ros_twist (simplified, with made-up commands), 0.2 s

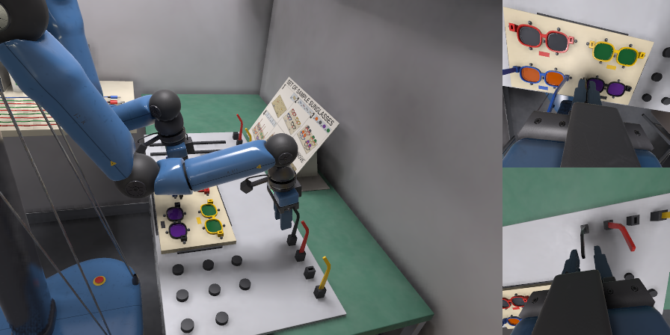R 613 -274 906, 21 1 -98, 0 -100 -1, 30. L 377 -84 931, 21 0 -98, 0 -100 0, 7. Base. Camera 253 -875 1503, 32 78 -54, 95 -30 13

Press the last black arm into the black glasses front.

right_twist: {linear: {x: 0.056, y: -0.007, z: -0.019}, angular: {x: 0.00, y: 0.00, z: 0.00}}
right_gripper: {position: 0.030}
left_twist: {linear: {x: -0.023, y: -0.005, z: -0.016}, angular: {x: -0.02, y: -0.01, z: 0.00}}
left_gripper: {position: 0.000}
cmd_vel: {linear: {x: 0.000, y: 0.000}, angular: {z: 0.00}}
